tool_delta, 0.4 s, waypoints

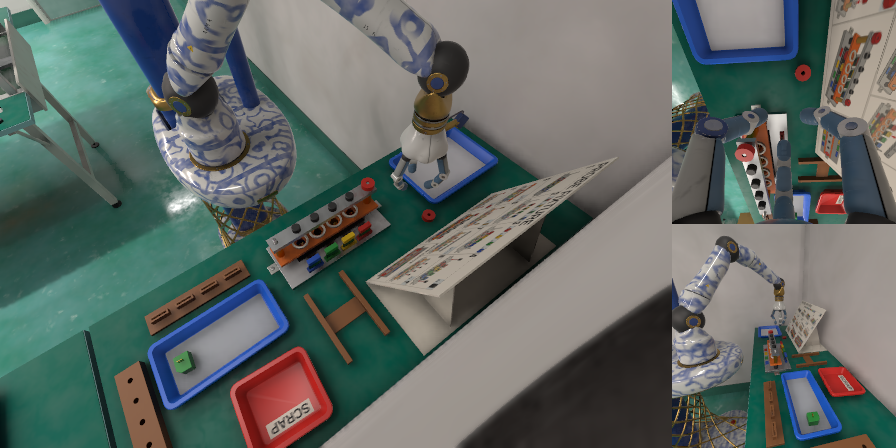R 145 529 443, 0 100 1, 3 1 -100, 43, tips 0 -30 147, 26 15 146, -25 15 147. Base. Camera 678, -5 85 53, 100 5 0

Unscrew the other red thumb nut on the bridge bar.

R448490498500499571499t500500500i500501501m500500500 B500500500
